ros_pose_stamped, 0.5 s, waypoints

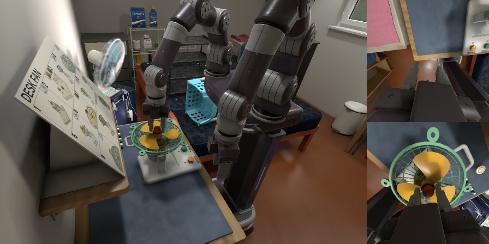R 429 13 244, -1 -1 -100, 87 -49 0, 39. L 319 311 283, -1 0 -100, -31 -95 1, 45. Base. Camera 605 650 754, -34 -74 -58, -93 37 6
right_pose: {position: {x: 0.4286, y: 0.0126, z: 0.2445}, orientation: {x: 0.862, y: 0.507, z: -0.006, w: 0.002}}
right_gripper: {position: 0.0390}
left_pose: {position: {x: 0.3192, y: 0.3111, z: 0.2833}, orientation: {x: 0.988, y: -0.157, z: -0.003, w: 0.002}}
left_gripper: {position: 0.0448}
base: {forward: 0.0000, left: 0.0000, turn_left: 0.000}

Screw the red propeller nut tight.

right_pose: {position: {x: 0.4284, y: 0.0124, z: 0.2446}, orientation: {x: 0.469, y: 0.883, z: -0.003, w: 0.001}}
left_pose: {position: {x: 0.3191, y: 0.3114, z: 0.2835}, orientation: {x: 0.988, y: -0.157, z: -0.004, w: -0.001}}
base: {forward: -0.0001, left: -0.0005, turn_left: -0.001}
